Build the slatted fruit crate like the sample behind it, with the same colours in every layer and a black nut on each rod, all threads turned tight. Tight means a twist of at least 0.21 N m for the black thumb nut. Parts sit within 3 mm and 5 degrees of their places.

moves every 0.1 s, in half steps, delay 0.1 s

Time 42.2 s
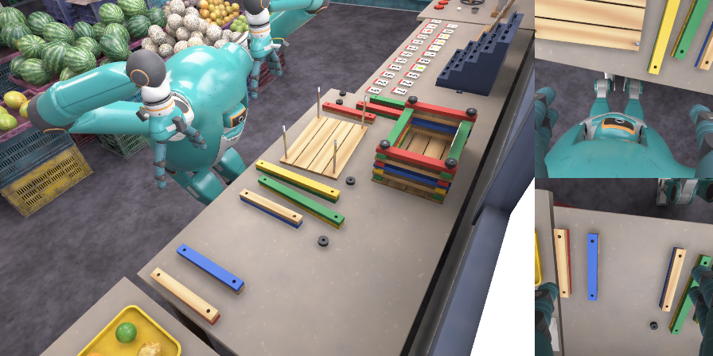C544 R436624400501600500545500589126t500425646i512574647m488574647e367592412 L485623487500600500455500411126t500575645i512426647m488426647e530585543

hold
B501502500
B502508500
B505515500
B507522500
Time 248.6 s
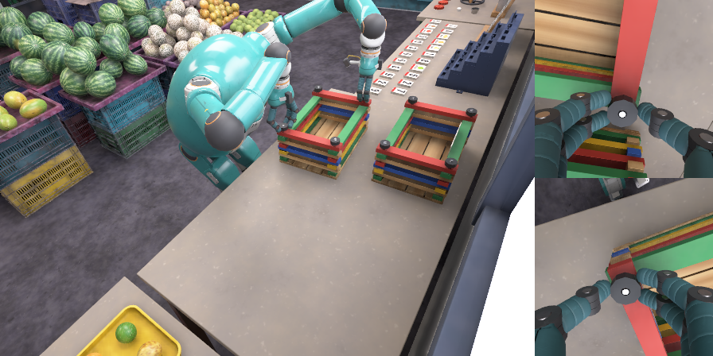C544 R497657475500600500575500566024t500479646i512521646m488521647e464613410 L569657511500600500541500591024t500521645i512480646m488480647e562600585

R500500500500522500500t500506498i500496499m500495498 L500500500500524500500
R500498500499542498500i500497499 L500500500500542500500i500504499m500506498
R500498503499572498500t500507498i500497499m500494498 L500498500500572500500t500493498i500504499m500507498
R500500503500598500500t500508497i500495499m500493498e490476503 L500498497500598500500t500491497i500506499m500508498
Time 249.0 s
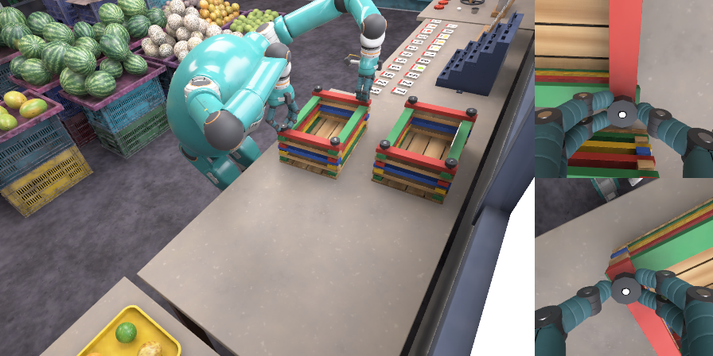C544 R497657475500600500586500551021t500481645i512519646m488520646e463612410 L570657511500600500557500582021t500520644i512482645m488481646e562601585

R500500500500608500500t500509497 L500498497500608500500t500490496i500506498m500509497
R500498500500610500500t500510497i500494499m500492498 L499498498500610500500t500489496i500507498m500510497
R501500502500610500500t500509497i500494498 L499500498500610500500i500506498m500509497
R501500502500610500500e491480505 L499498498500612500500e505508496
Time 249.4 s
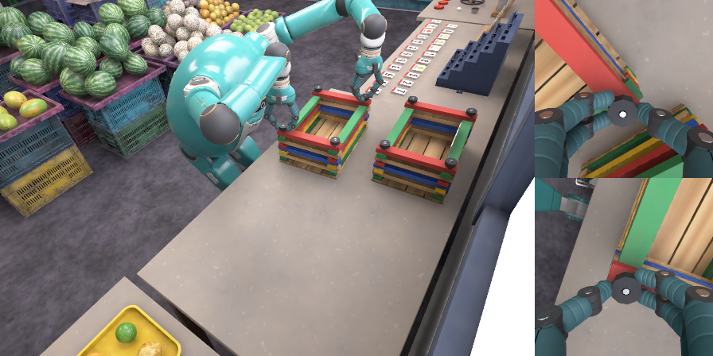C544 R497658476500600500597500477020t500482645i512518646m488520646e462608410 L570657511500600500598500519020t500520644i512483646m488482646e563605585

R500500500500610500500t500508497i500495498m500493498 L498498497500612500500t500488496i500507498m500510497
R500500500499610498500t500507498i500496499 L498498497500610500500t500486495i500508497
R500500500499610498500m500494499e490480503 L498500497501610502500m500511497
R500500500500610500500 L496500498501612502500
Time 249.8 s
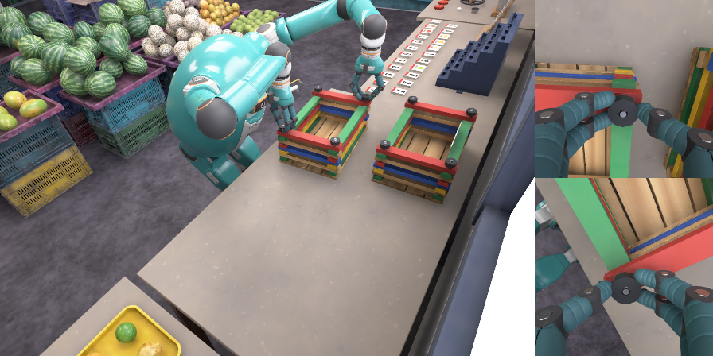C544 R497658476500600500548500412020t500481645i512518646m488519646e460604411 L570657510500600500580500440020t500520644i512484645m488482646e564607584

R499500498500610500500t500506498i500496499 L496498498500612500500t500488496i500507498m500510497
R499500498500610500500e492484503 L496500498500612500500t500489496e499506498
R499500498500610500500i500497499m500495499 L494500499500610500500i500506498m500509497
R499500498500612500500 L494500499500610500500t500490497
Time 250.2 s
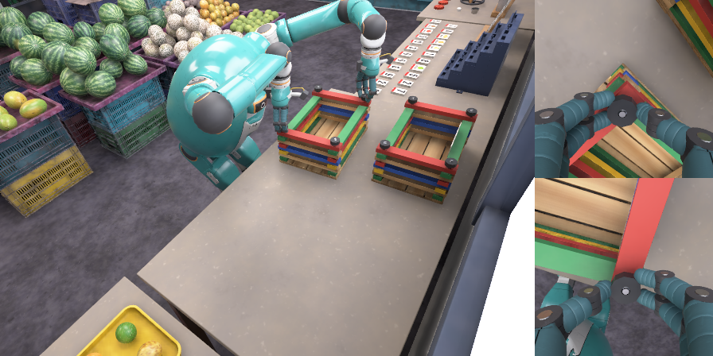C544 R497658476500600500468500405020t500481645i512518646m488519647e458601412 L570657510500600500509500400019t500519645i512483646m488482646e565610584

R499500498500612500500t500505498i500498499m500496498e492484506 L496500501501612502500t500491497i500506498m500508497
R500500500500610500500i500497499 L496500501501612502500i500505498
R499500498500610500500i500498500m500497499 L497500502500610500500t500492497
R499500498500610500500i500497499m500496499e492484506 L497500502500610500500m500508497
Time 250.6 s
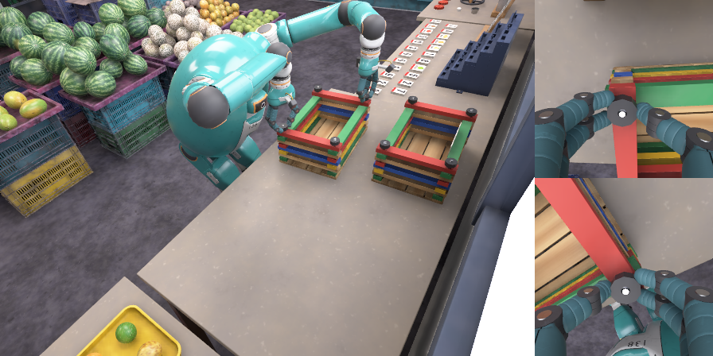C544 R497658476500600500408500460021t500481645i512518646m488519646e457597413 L569657510500600500432500426020t500519645i512483646m488482647e566613583

R497500500498610501500t500507498i500496499m500495499 L498500501501610502500
R497500500497610500500 L498500501501612502500
R498500501499610498500t500508498m500494499e492484506 L500500503500612500500t500493498i500504499m500507498
R500500500500610500500t500509497i500495498m500494498 L500500503500610500500t500495498i500503499m500506498e501506502
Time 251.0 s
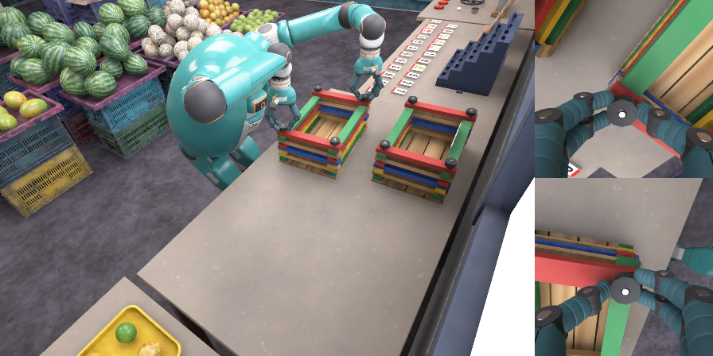C544 R497658475500600500409500541021t500481645i512518646m488519646e455594414 L569657510500600500400500501020t500519645i512483646m488482646e566615583

R500500500500610500500t500507498i500496499m500495499 L500500503500610500500t500494498
R498500501500610500500t500506498i500497499m500496499 L501500502500612500500
R498500501500610500500t500505498e490482507 L501500502501612502500
R500500500500602500500i500498499m500497499 L501500502501602502500
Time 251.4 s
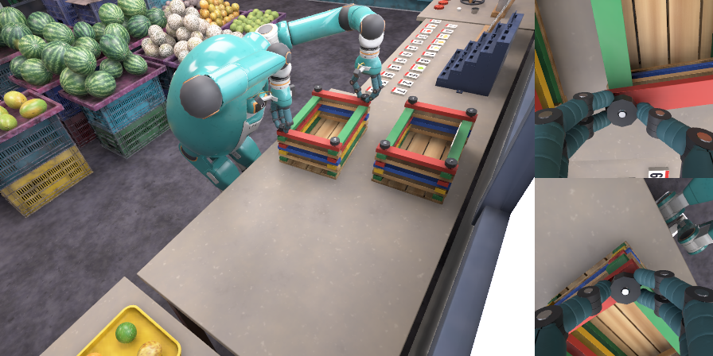C544 R497658475500600500469500595020t500481645i512518646m488519647e454592415 L569657511500600499434501575020t500519645i512482646m488481646e567617583

R500500500499564498500t500506498i500497499m500496499 L500500500500564500500
R500500500500524500500i500498499m500497499
R500500500500504500500i500497499m500496499 L500500500500504500500
hold
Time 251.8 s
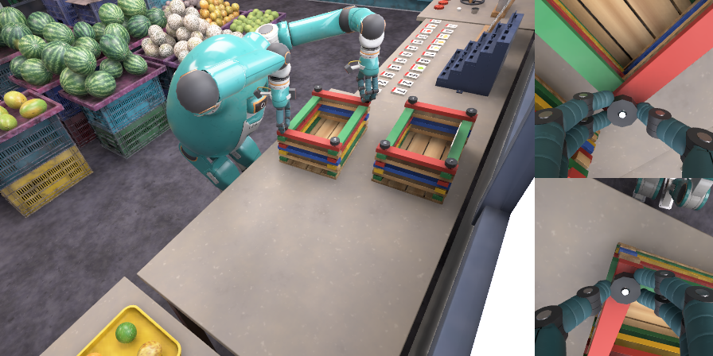C544 R497658475500600500518500598021t500481645i512518646m488519647e453589416 L569657511500600500477500597020t500519645i512482646m488481646e567619583

hold
R500500500500496500500t500505499i500498499m500497499 L502500499500496500500t500495498m500505498
R500500500500494500500t500502500i500499500m500499500 L502500499500494500500t500498500i500501500m500502500
R500500500500492500500t500499500i500501500m500501500 L500500500500492500500t500501500i500499500m500499500
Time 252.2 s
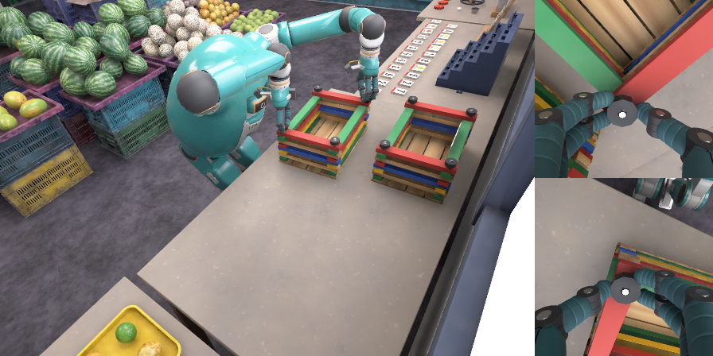C544 R497658475500600500517500599021t500481645i512518646m488519647e453589416 L569657511500600500476500597021t500520645i512483646m488481646e567619583

R500500500500486500500t500498500i500502500m500502500 L500500500500486500500t500502500i500497500m500497500
R500500500500466500500t500497500i500504500m500504500 L500500500500466500500t500503500i500496500m500496500
R501500502500444500500t500496500i500504500m500504500 L500500500500442500500t500503500i500496500e500488503
R501500502501422502500 L500500500500416500500
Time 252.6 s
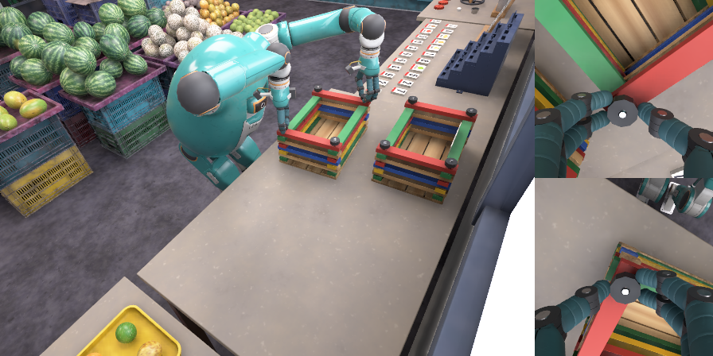C544 R497658475500600500502500600025t500478646i512520646m488521647e453590416 L569657511500600500463500593026t500522645i512480646m488479646e567619583

R501500502501406502500 L499498498499396498500i500498500m500498500
R502502499500400500500t500499500e505512496 L499502498500388500500t500501500i500498501
R500500500500400500500t500499500i500501501 L499500498500386500500t500501500
R500500503500400500500 L500500500500386500500e497486502
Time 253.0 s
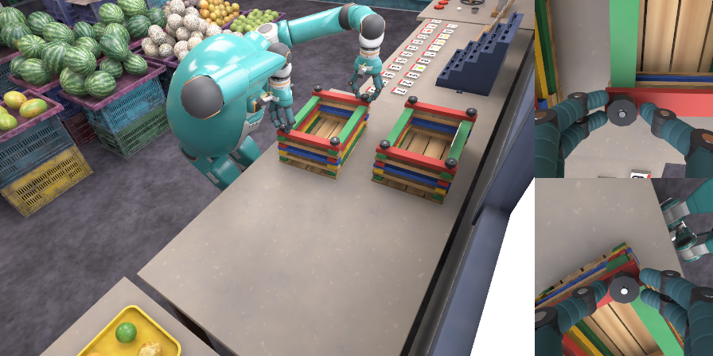C544 R497658475500600500440500580031t500475646i512523646m488524647e454592415 L569657510500600500410500544030t500524645i512477646m488476647e566616583

R501500502500400500500i500501500 L502498499499386498500t500501500i500499500
R500500500500400500500e505510496 L502498499500386500500
R501500502500398500500 L499500498500386500500
R498500501500398500500 L500500500500384500500
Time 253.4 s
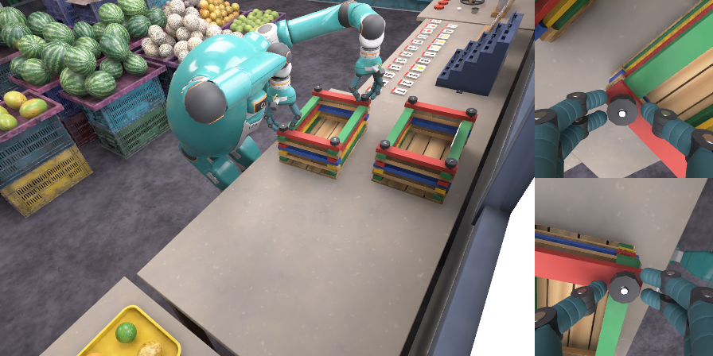C544 R497658476500600500402500517032t500475646i512524646m488524647e456595414 L569657510500600500408500461032t500525645i512476647m488476647e566614583

R498500501500400500500 L502500499500384500500e497488502
R498500501501400502500e505510496 L502500499500386500500
R498500501501398502500 L503500500502386499500
R500500500500398500500 L503500500500386500500
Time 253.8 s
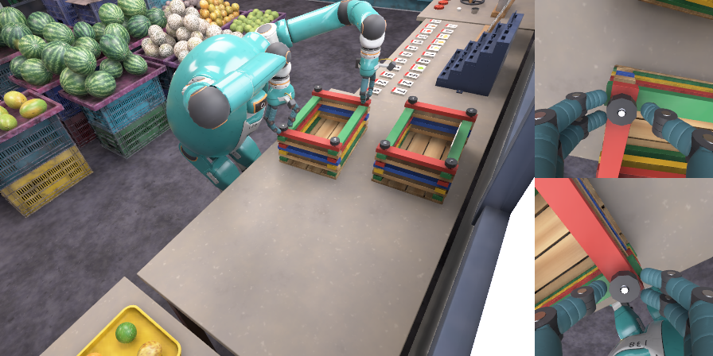C544 R497658476500600500417500444033t500475646i512524646m488524647e457598413 L569657510500600500470500405033t500525645i512476647m488476647e565611583

R500500500500400500500e505512496 L500500500499386498500e497482502
R498500501500400500500 L501500502499386498500
R498500501500400500500 L501500502500386500500
R499500498501400502500e505514496 L501500502500386500500
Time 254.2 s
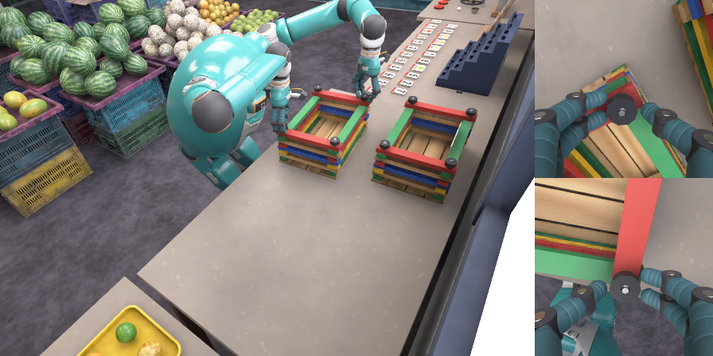C544 R496658476500600499488499401033t500475646i512524646m488524647e459602412 L570657510500600500562500422033t500525645i512476647m488476647e564608584

R499500498501400502500 L500500500500386500500
R499500498502400499500 L500500500500386500500
R500500500500398500500e503512498 L501500502500386500500e496480501
R499500498500398500500 L500500503500384500500
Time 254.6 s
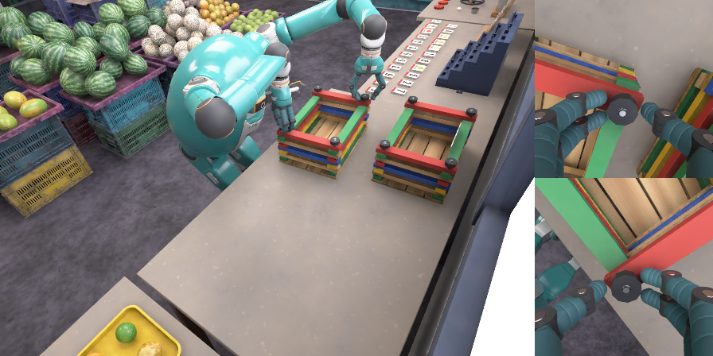C544 R496658476500600500552500414033t500475646i512524646m488524647e460605411 L570657510500600500599500485033t500525645i512476647m488476647e564606584

R500500500500400500500 L500500503500386500500
R502500499500400500500e508516497 L498500501500386500500
R502500499500402500500 L500500500500388500500
R499500498500414500500 L500500503500406500500
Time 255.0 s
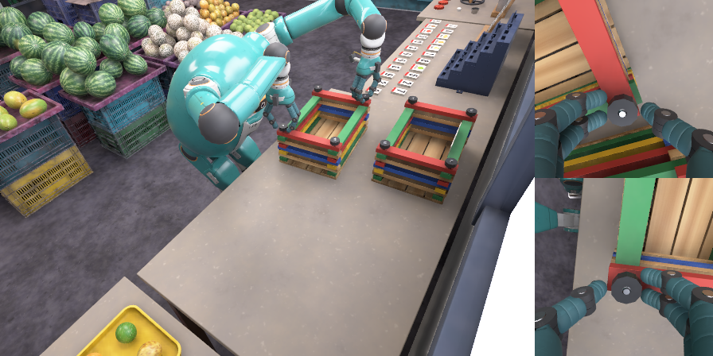C544 R496658476500600500597500474033t500475646i512524646m488524647e461608410 L570657510500600500575500566033t500525645i512476647m488476647e562602585

R499502498501432502500e503508500 L500500503500430500500
R500500500500462500500 L500498500499462498500
R500500500500488500500 L500500500500486500500
R500500500
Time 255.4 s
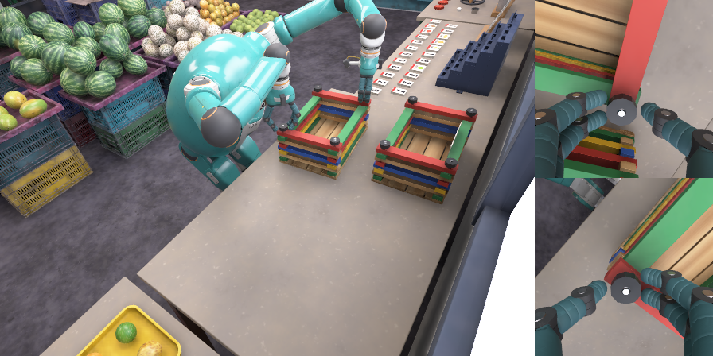C544 R496658475500600500597500523033t500475646i512524646m488524647e462610410 L570657511500600499531501595033t500525645i512476647m488476647e562600585

hold
Rt500505500i500496500m500495500 L500500500500502500500t500496500i500504500m500504500
R500500500500502500500 L499500498500504500500i500505500m500505500
R500500500500506500500t500505500i500496500m500495500 L499500498500506500500t500496500i500505500m500505500
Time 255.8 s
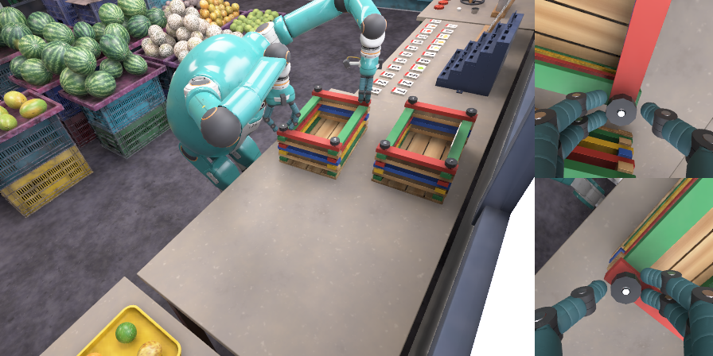C544 R496658475500600500597500524031t500475646i512524646m488524647e462610410 L570657511499600500530500595031t500525645i512476647m488476647e562600585

Rt500501499i500500501m500499499 Lt500500501i500501500m500501500
Rt500508497i500496499m500494498 Lt500494499i500504499m500504499
R501498502500502500500t500514495i500491497m500490497 L500498500500504500500t500487496i500509497m500509497
R501498502500508500500t500512496i500492497m500491497 L500500500500508500500t500483493i500513496m500513496
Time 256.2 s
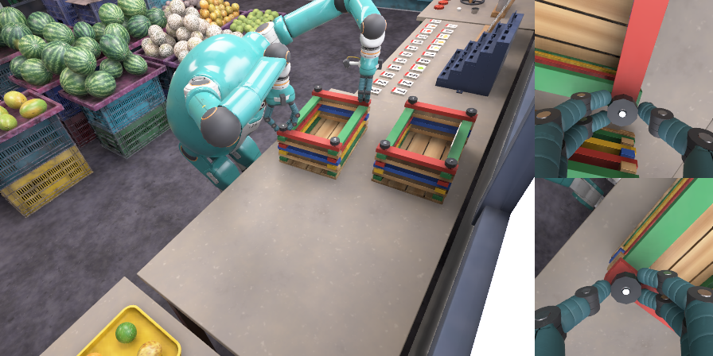C544 R496658475500600500598500521024t500479645i512521647m488520646e462610410 L569657511499600500533500594024t500522646i512480646m488480647e562600585

R501498502500524500500 L499500498500524500500t500486494i500511496m500511496
R501498502500542500500t500512496i500493498m500491497 L499498498500542500500
R501498502500568500500 L499498498500572500500t500488496i500510497m500509497
R501498502499588498500t500513495i500492498m500490497e494480505 L499498498500600500500t500488496i500509498
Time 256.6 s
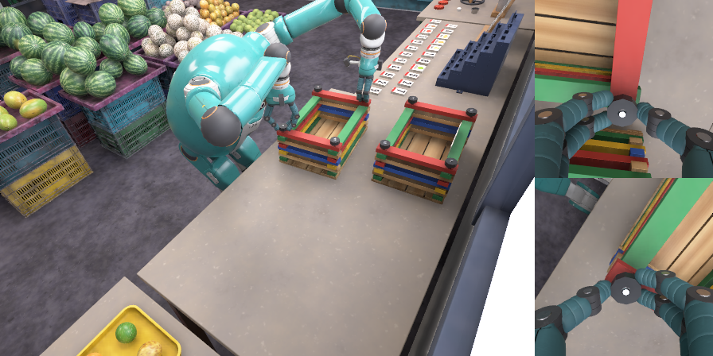C544 R496658476500600500600500504021t500481645i512519646m488519646e462609410 L569657511500600500549500587020t500520645i512482646m488483646e562601585

R500498500499598498500 L499498498500610500500m500508498e503510498
R500498500500600500500i500493498 L499498498500612500500t500489496i500508498m500507498
R502500499500600500500t500510497i500495498m500492498 L499498498500612500500
R502500499500600500500t500508497i500496498m500494498e492484503 L499500498500614500500t500490497i500506498m500506498
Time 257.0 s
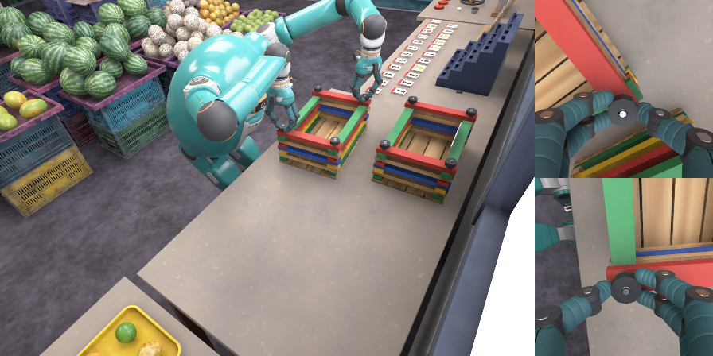C544 R496658476500600500579500438021t500481645i512519646m488519646e461606411 L570657510500600500596500526021t500520645i512482646m488483646e563604585

R500498500500600500500 L499500498500614500500t500491497m500505498
R500500500500600500500t500509497m500493498 L498500497501612502500t500492497
R502500499500600500500t500510497i500494499e494482505 L498500497501612502500i500505498m500504498e499508496
R500498497497600500500t500511496i500494498m500491497 L496500498500614500500t500493498m500504499
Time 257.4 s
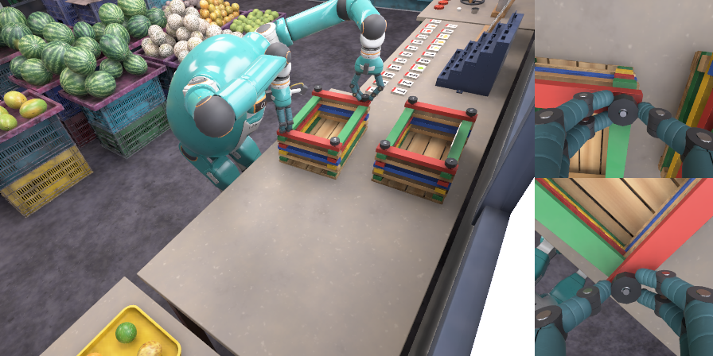C544 R497658476500600500515500401021t500480645i512519646m488519646e459603411 L570657510500600500584501445021t500520645i512482646m488483646e564608584

R499500498497600500500i500493498 L496500498500614500500t500492498
R500500500500600500500t500510496i500495498m500492497 L497500500500612500500t500491497i500507498m500506498
R500498500500600500500t500507498i500496499m500494498e492484503 L497500500500612500500m500506498
R499500498500600500500 L497500500500614500500t500492497
